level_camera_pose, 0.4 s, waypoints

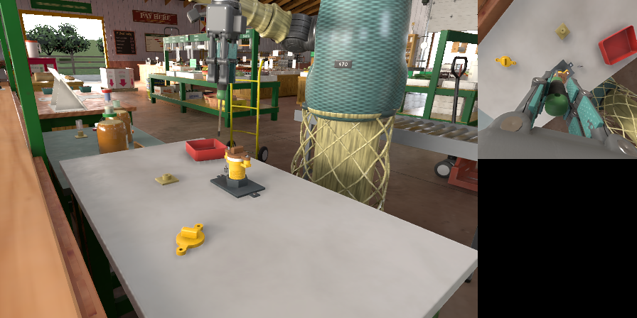R -40 39 741, -5 100 1, 36 1 93, 28. Camera 331, 0 32 95, 100 -2 0
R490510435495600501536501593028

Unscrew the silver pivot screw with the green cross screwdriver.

R503516432500600500554500584015
